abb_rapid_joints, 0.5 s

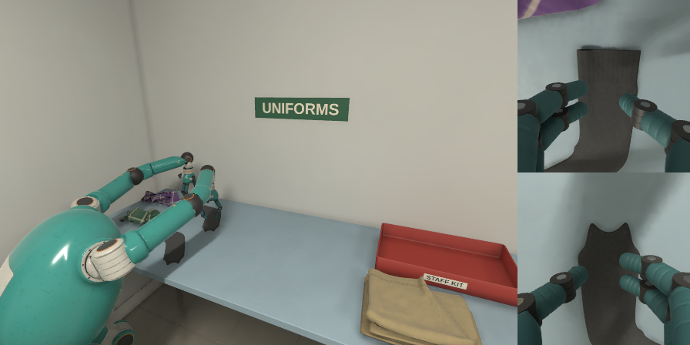R joints 133 20 -76 43 98 -98 -91, 610 65 73, -1 0 -100, -81 59 1, 29, tips 0 -24 145, 12 23 146, -12 23 146. L joints 120 67 -72 53 -86 100 31, 657 374 72, -1 0 -100, 95 31 -1, 29, tips 0 24 145, 12 -22 147, -12 -23 147. Torso joints 304. Base. Camera -22 -1111 735, 60 74 -32, 77 -64 -3
T_ROB_R: MoveAbsJ [133.4,19.8,-76.0,42.9,97.6,-97.5,-91.1], vmax, fine, tool0;
T_ROB_R: g_MoveTo 29.4;
T_ROB_R: Set_thumb [0.0,-23.7,145.1];
T_ROB_R: Set_index [11.5,22.6,146.3];
T_ROB_R: Set_middle [-11.5,22.8,146.3];
T_ROB_L: MoveAbsJ [120.0,67.0,-72.5,52.7,-86.0,99.7,31.5], vmax, fine, tool0;
T_ROB_L: g_MoveTo 29.0;
T_ROB_L: Set_thumb [0.0,23.6,145.4];
T_ROB_L: Set_index [11.5,-22.4,146.8];
T_ROB_L: Set_middle [-11.5,-22.6,146.6];
Set_torso [304.3];
Set_base [0.0,0.0,0.0];

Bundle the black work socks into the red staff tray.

T_ROB_R: MoveAbsJ [133.0,17.6,-76.4,39.5,96.8,-96.8,-91.4], vmax, fine, tool0;
T_ROB_R: g_MoveTo 29.9;
T_ROB_R: Set_thumb [0.0,-24.0,145.2];
T_ROB_R: Set_index [11.5,23.2,146.4];
T_ROB_R: Set_middle [-11.5,22.8,146.4];
T_ROB_L: MoveAbsJ [119.2,65.9,-72.6,50.3,-86.5,98.1,30.7], vmax, fine, tool0;
T_ROB_L: g_MoveTo 29.6;
T_ROB_L: Set_thumb [0.0,23.9,145.5];
T_ROB_L: Set_index [11.5,-23.3,147.2];
T_ROB_L: Set_middle [-11.5,-22.5,147.0];
Set_base [0.0,0.1,0.0];
